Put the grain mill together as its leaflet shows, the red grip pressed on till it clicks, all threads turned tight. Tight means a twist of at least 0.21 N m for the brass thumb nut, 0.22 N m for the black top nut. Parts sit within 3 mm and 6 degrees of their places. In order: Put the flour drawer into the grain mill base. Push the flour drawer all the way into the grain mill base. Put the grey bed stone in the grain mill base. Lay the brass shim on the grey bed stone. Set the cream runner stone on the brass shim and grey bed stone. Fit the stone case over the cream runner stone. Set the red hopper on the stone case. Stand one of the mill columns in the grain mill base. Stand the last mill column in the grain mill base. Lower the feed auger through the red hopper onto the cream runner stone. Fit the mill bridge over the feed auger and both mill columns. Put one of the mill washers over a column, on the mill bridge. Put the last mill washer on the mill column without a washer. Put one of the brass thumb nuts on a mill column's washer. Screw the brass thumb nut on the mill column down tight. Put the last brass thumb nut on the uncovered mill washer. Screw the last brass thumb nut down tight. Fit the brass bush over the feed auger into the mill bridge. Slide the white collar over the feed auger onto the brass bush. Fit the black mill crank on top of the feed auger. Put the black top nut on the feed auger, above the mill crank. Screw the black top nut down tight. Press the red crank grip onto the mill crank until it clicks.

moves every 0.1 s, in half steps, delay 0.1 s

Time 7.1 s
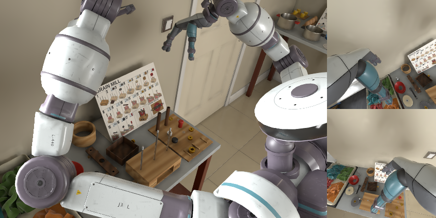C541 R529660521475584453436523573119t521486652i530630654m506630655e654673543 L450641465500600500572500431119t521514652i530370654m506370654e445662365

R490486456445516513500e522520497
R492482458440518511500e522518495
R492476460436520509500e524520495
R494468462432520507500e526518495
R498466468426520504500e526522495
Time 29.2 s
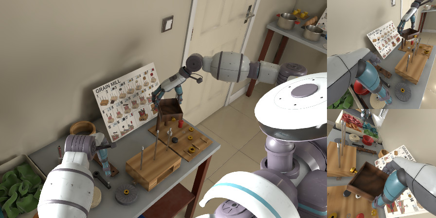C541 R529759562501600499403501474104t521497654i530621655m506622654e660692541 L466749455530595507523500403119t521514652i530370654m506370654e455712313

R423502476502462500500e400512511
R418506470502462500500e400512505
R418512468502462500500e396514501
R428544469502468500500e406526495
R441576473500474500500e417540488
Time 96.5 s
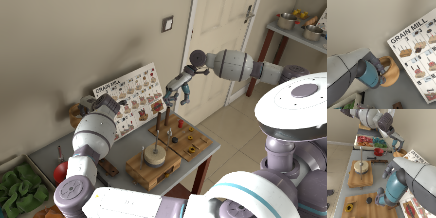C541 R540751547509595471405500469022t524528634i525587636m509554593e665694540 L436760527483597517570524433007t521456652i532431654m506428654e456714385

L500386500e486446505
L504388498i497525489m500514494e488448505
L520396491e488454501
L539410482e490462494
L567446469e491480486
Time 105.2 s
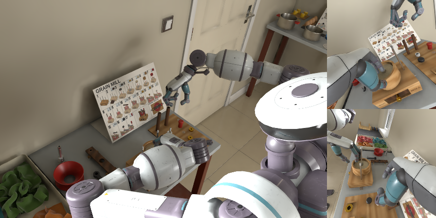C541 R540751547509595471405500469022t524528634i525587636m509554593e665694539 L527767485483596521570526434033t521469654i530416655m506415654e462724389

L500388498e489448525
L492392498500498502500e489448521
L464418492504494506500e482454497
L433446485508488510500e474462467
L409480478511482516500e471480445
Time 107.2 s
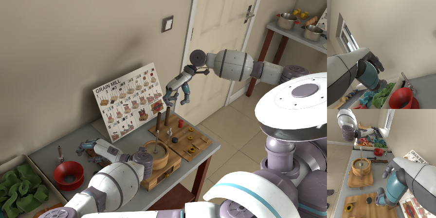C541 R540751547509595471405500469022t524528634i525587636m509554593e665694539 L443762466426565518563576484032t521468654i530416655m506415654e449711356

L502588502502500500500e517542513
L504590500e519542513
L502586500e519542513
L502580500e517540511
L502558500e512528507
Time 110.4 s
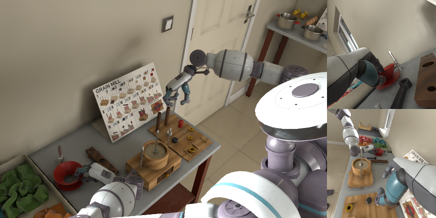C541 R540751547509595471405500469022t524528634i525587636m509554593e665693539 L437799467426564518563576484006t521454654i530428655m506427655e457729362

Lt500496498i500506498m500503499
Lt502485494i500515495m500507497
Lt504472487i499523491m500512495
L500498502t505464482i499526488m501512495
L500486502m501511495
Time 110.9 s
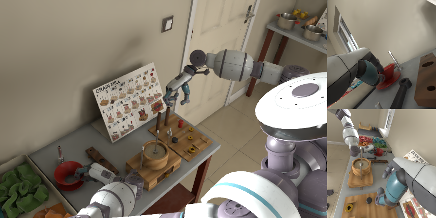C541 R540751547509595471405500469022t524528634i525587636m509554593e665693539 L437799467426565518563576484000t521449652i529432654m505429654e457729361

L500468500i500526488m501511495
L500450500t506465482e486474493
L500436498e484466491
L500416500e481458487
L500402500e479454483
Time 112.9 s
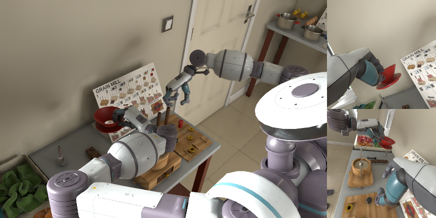C541 R540751547509595471405500469022t524528634i525587636m509554593e665693539 L477738500439568541556573461000t521448652i530432655m506429654e451703381

L600464491498522496500e505488522
L599462479498522496500e503486516
L597464469498522498500e503488516
L596468459500520498500e503492516
L594472451498520498500e505494516
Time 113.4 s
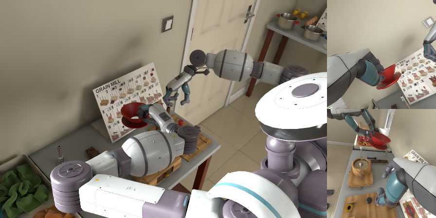C541 R540751547509595471405500469022t524528634i525587636m509554593e665694539 L504729496450570550549571449000t521448652i530432655m506429654e452699387

L589480444498518498500e507498516
L581496444498516498500e509510516
L558534457498512498500e510528510
L533570476e510544502
L510588492500502500500e510550494
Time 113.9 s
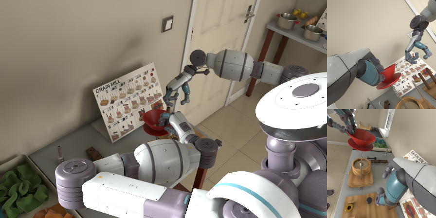C541 R540751547509595471405500469022t524528634i525587636m509554593e665693539 L525730484459572556542569442000t521448652i530432655m506429654e454701391

L502588498t507465482m500512494e510546490
L500588498e509544488
L500580500e510540490
L500570500e510534492
L500556500e508528494
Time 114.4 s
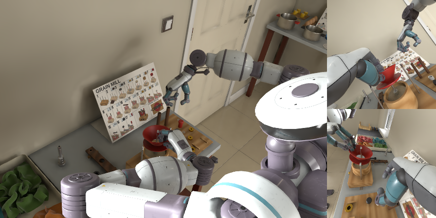C541 R540751547509595471405500469022t524528634i525587636m509554593e665693539 L526753484459572556542569442000t521449652i530432655m506429654e457713388

L500536500e504518496
L500520500e502510498
L500508500
hold
hold
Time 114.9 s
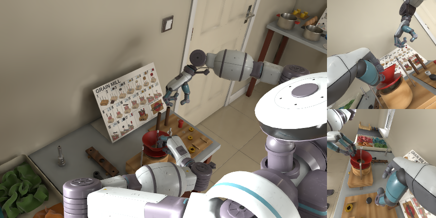C541 R540751547509595471405500469022t524528634i525587636m509554593e665693539 L525760484459572556542569442000t521449652i530432655m506429654e458718388

hold
L500500498504500500500
L498500496510500502500
L498502494510500502500e501518486
L498502496510500502500e503522482
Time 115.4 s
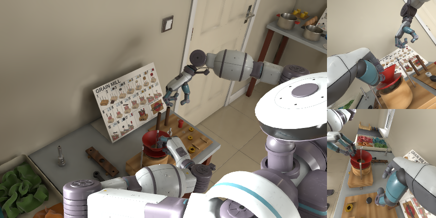C541 R540751547509595471405500469022t524528634i525587636m509554593e665694539 L525760483459570559542572444000t521449652i530432655m506429654e458719387

hold
hold
hold
hold
L500498500
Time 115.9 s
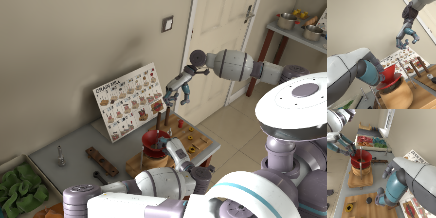C541 R540751547509595471405500469022t524528634i525587636m509554593e665693539 L525760483458568561542574447000t521449652i530432655m506429654e459721384

hold
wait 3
L500502500
L500506500
L500508500
L500508500
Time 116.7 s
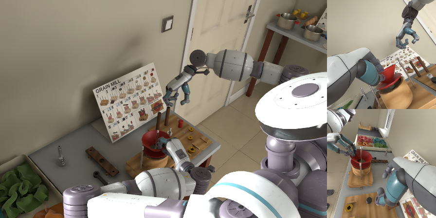C541 R540751547509595471405500469022t524528634i525587636m509554593e665693539 L525761483458568561542574447000t521449652i530432655m506429654e459722384

L500506500
L500504500t507466483i499526487
L500502502
L498502502
L498500502502500502500
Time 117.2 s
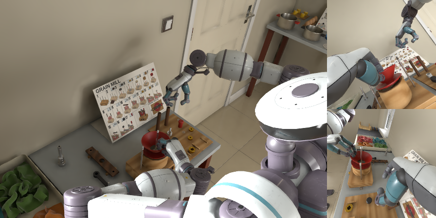C541 R540751547509595471405500469022t524528634i525587636m509554593e665693539 L525763483458568561542574447000t521449652i528432654m506429654e459723384

L498500502
L500504500504500502500
L502508498506500504500e508524490
L504510496506500506500e509536482
L504512494506500506500e511536479
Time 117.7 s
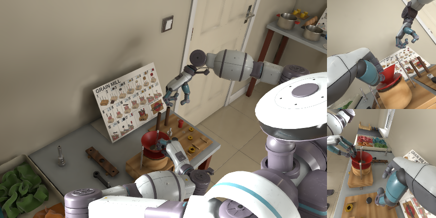C541 R540751547509595471405500469022t524528634i525587636m509554593e665693539 L525764483457565563540576449000t521449652i528432654m506429654e460725383

L502510496508500506500e511530481
L504510496508500506500e511530481
L504510496e509530482
L502506498504500502500e507524482
L500504498e505514488
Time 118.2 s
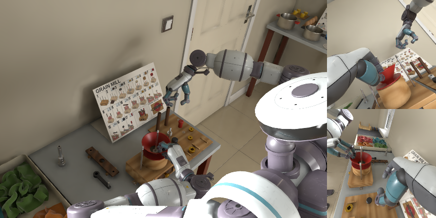C541 R540751547509595471405500469022t524528634i525587636m509554593e665694539 L526766483454560566537580453000t521449652i528432654m506429654e463733378

Le502504494
hold
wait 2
Rt500498503i500504505m499500504
Rt500489513i501516515m498505524
Rt501472519i501531518m498524548
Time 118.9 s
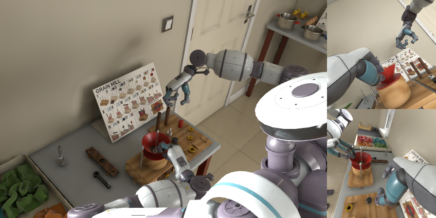C541 R540751547509595471405500469023t524528634i525589637m509554594e665693539 L526766483454559566537581453000t521448652i528432654m506429654e463735377

Rt500466514i504534510m501560552
Rt498472504m502568533
Rt497486499i507509499m502542511
Rt498494499m501521501
hold
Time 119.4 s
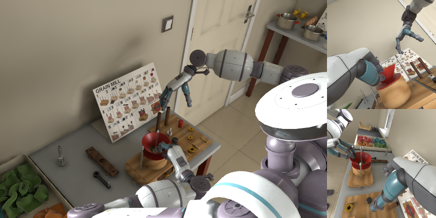C541 R540751547509595471405500469116t523489652i530629654m509622655e665693539 L526766482454559566537581453000t521448652i528432654m506429654e463735376

hold
R496502502502502500500t500502501i501496501m500499500 Lt506473487i501522490m501510495
R494506504t499505501i500493501m500495499 Lt502489496i501508497m500504498
R492508506504502502500t499509501i500491500m500492499 Lt500501500i499500500m499500500
R490510506506504502500t500511501i500491500m500490500 Li499499500m500499500
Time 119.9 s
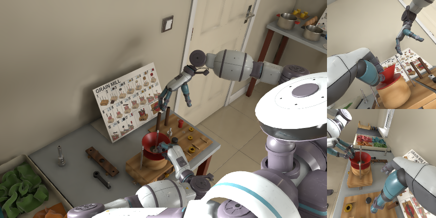C541 R539751548509595472405500470117t522488652i534625655m509627655e664694540 L526766482454559566537581453000t521449652i528432655m506429654e463735376

R488510509508504502500t500511501i500491500m500490501
R486512509508504502500t500507500i500490500m500489500 L500498498t501500500i500500499m500499500
R483514511508506504500i500489500m500489500 L509478488t500502500i500498500m500498500e502508492
R483514511508506504500t500501498i500489500m500489500 L517452477t501508500i501493500m500494500e505520478
R484516511510506504500t500505499i500490500m500490500 L515424479498502500500t501513500i501490500m500491500
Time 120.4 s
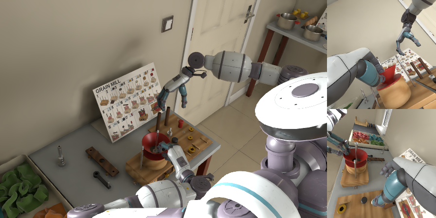C541 R535755550506597477403500474086t521502654i533609655m509610655e663694540 L526765482454559566537581454004t521452652i527429655m506426655e463736376

R484514511510506502500t500508500i500490500m500490500 L500406494498504498500i502493500m500493500
R483516513510506502500t500510500i500490500m500489500 L471408521494512494500t500506501m500497500e459430486
R481518513510506502500t500511500i500489500m500489500 L442424545487520489500m500501500e440396465
R479518511510506502500t500511500i500489500m500489500 L425444556483526485500e437382441
R480516509508506502500t500511500i500495500m500495500 L420468552483530483500e444388425
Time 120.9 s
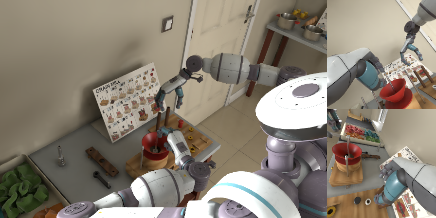C541 R531759554503599485402500479058t521514653i533592655m509593655e662695540 L523744484462564566536576446025t521465653i530420655m506418654e456725370

R483514511510506504500t500511500i500495500m500495500 L420488546481532483500e454398418
R485516513510506504500t500511500m500495500 L420502538479532483500e466406424
R483516513510506502500t500499500i500499500m500499500 L419506532479530485500e473400435
R483520513510506502500t501508498i500494498m500494498 L421510524479530485500e479402445
R484520511508506502500t500501500i500499500m500499500 L421512516477530485500e486406453
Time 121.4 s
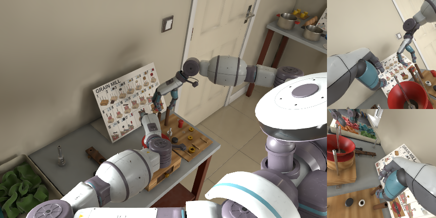C541 R526763557501600493401500485035t521528653i533584655m509584655e659696540 L504741494489579560529560426024t521465653i530420655m506420654e446698353

R486520509508506502500t500504500 L424512506477530485500e490406464
R490516506t499502501 L432508497477528487500
R494516502504502500500t500511498i500495499m500495498 L439510491477524489500
R496512504t499500500i500501500m501500500 L445508489480522491500
R498510502t500499500i500502500m500501500 L451510486482520493500
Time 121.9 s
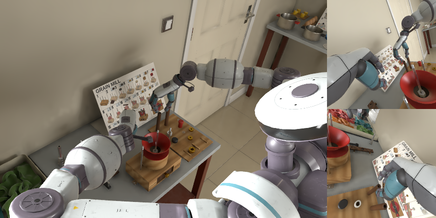C541 R522768559500600499401500489026t521534653i533581654m509581654e657698540 L487745494512589543514542410024t521465653i530420655m506420654e444673346

R500510502502502500500m500503501 L455508482482518495500
R498508502 L457506480484516495500
L461504480486514497500
L467506480486512499500e533406552
R500500500 L471504479486512499500e526434537
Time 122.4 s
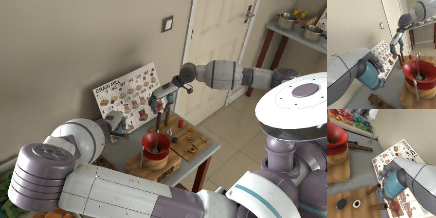C541 R522770560500600500401500490029t521534653i533583654m509583654e656698540 L476747489523593529501529404024t521465653i530420655m506420654e449642355

R500502500 L473506477486514499500e513470519
L464512462482518497500e504490504
L451510444476522497500e500498492
L445514429472524497500e497504488
L450516422472524499500e493514480
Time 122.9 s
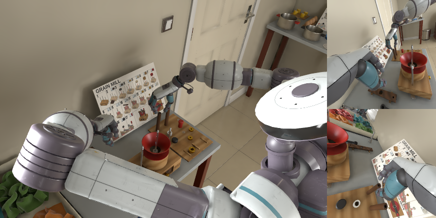C541 R522770560500600500401500490029t521534653i533583654m509583654e656698540 L467748479528595511487515402024t521465653i530420655m506420654e451635358

L463512440480518499500e493514480
L478502465488512501500e495510488
L491504482
L500506494496502500500
hold
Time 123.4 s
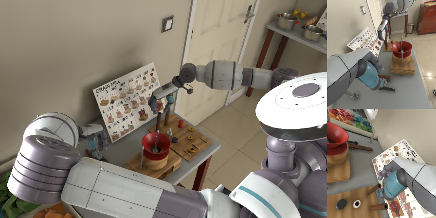C541 R522771560500600500401500490029t521534653i533583654m509583654e656699540 L459752464529595492473500404024t521465653i530420655m506420654e450638354

hold
hold
hold
R500512500
R500526500
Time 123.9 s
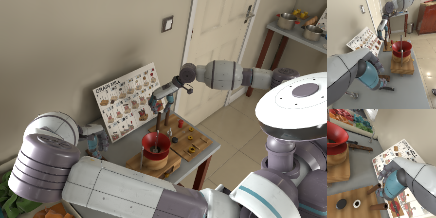C541 R522771560500600500401500490029t521534653i533583654m509583654e656698540 L459751465529595492473500404024t521465653i530420655m506420654e450637354

R500534500
R500530500
R500524500e496502500
R500518500
R500510500
